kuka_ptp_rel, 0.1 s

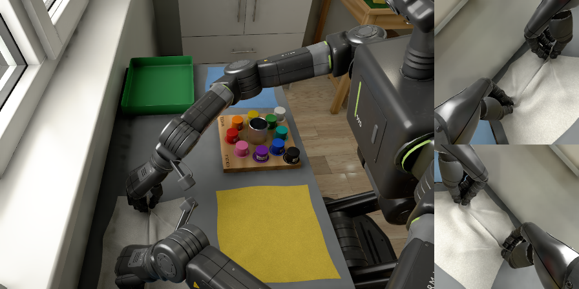R joints 86 1 -74 67 44 -70 43, 638 98 15, -1 0 -100, 93 36 -1, 0, tips 15 43 122, 19 58 125, 4 56 125, -13 53 122, -27 54 109. L joints 94 54 -88 93 65 -53 33, 625 264 16, 0 0 -100, -97 22 0, 0, tips 14 -40 125, 22 -52 126, 2 -50 126, -13 -47 122, -28 -49 109. Torso joints 151. Base. Camera 476 502 687, -1 -67 -74, -100 1 0

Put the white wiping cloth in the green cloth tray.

R: PTP_REL {A1 0.09, A2 0.00, A3 0.06, A4 0.07, A5 0.05, A6 -0.14, A7 0.00}
L: PTP_REL {A1 0.09, A2 0.01, A3 0.05, A4 0.05, A5 0.08, A6 -0.13, A7 -0.02}
